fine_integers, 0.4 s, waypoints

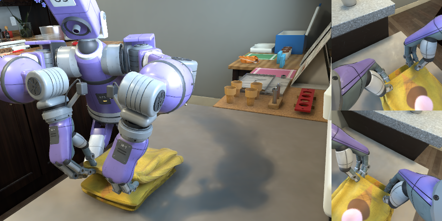R 562 118 86, -39 43 -81, 83 -22 -52, 3, tips 14 41 122, 20 59 125, 4 59 126, -13 54 122. L 608 215 88, -58 2 -81, -70 50 52, 1, tips 20 -41 123, 22 -59 126, 4 -56 124, -13 -52 122. Base. Camera 1116 354 442, -93 -8 -36, -6 100 -5
56235,11841,8612,-20647,-14429,1044,266,1406,4133,12244,2032,5885,12509,385,5912,12561,-1253,5374,12212,60844,21531,8774,12842,-22364,-4433,136,1999,-4105,12323,2178,-5878,12554,440,-5605,12425,-1288,-5187,12187,0,0,0

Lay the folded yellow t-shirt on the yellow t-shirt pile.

57222,11347,6658,-20562,-14336,1142,0,1799,6086,11373,1987,4405,11916,413,5170,12207,-1242,5332,12177,61842,21165,6775,12837,-22259,-4616,0,1796,-6194,11382,2024,-4338,11937,407,-5144,12244,-1288,-5178,12186,0,-5,-3
